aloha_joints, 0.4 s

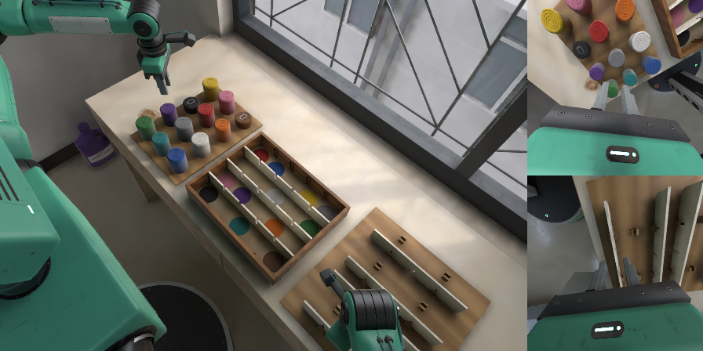R joints 96 81 -99 130 89 -87 -41, 412 -375 114, 0 1 -100, 100 0 0, 31. L joints 130 66 -123 113 106 -88 -4, 504 377 229, 0 -1 -100, -71 -71 1, 25. Torso joints 566. Base. Camera 191 -337 935, 38 38 -85, 73 -68 2
[2.272, 1.157, -2.143, 1.965, 1.849, -1.542, -0.061, 0.22, 1.673, 1.418, -1.720, 2.273, 1.551, -1.515, -0.718, 0.28, 0.566, 0.000, 0.000, 0.000]

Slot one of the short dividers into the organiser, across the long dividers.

[2.271, 1.157, -2.144, 1.966, 1.848, -1.541, -0.061, 0.22, 1.612, 1.400, -1.802, 2.254, 1.456, -1.419, -0.711, 0.28, 0.567, 0.000, 0.000, 0.000]
